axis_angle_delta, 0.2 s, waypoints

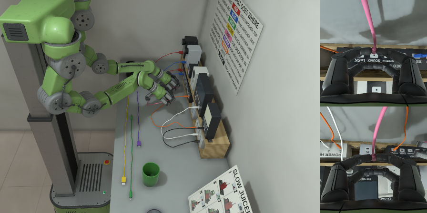R 561 55 129, 75 11 -65, -15 99 0, 6, tips 18 -10 130, 18 12 130, -18 5 129, -18 -5 129. L 637 286 46, 80 0 -60, 0 100 0, 6, tips 18 12 131, 18 -10 131, -18 -6 129, -18 5 129. Base. Camera 323 -1018 1070, 12 73 -68, 99 -8 9

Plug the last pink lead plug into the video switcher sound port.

right position: 0.0 0.4 -0.1; rotation: 0.41 -0.32 0.85 1.3; gripper: 0.0; thumb: 0.0 1.0 -0.7; index: -0.1 -1.8 -1.2; middle: 0.0 -1.4 -0.9; ring: 0.0 1.4 -1.0
left position: 0.5 0.0 -0.3; rotation: 0.70 0.70 0.13 0.1; gripper: 0.0; thumb: 0.1 -0.9 -0.5; index: 0.0 1.4 -0.9; middle: 0.0 1.1 -0.7; ring: 0.0 -1.0 -0.6
base: 0.0 0.0 0.0
